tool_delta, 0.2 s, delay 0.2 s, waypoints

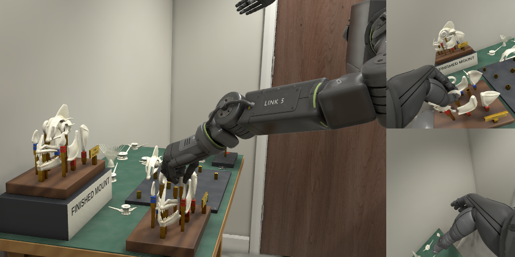R 167 -74 1533, -79 53 -31, -30 11 95, 81, tips 13 -10 103, 18 89 104, 3 90 105, -11 90 102, -24 88 86. L -19 304 871, -6 92 39, 100 8 -3, 2, tips 12 -29 104, 19 -41 105, 6 -46 105, -9 -34 51, -18 -34 46. Base. Camera 424, 1 22 97, 100 -3 0

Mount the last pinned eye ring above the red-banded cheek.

R500500500500500500500 L500500500499500500525t501510500i501483502m500490500r500501504l500500502 B500500500
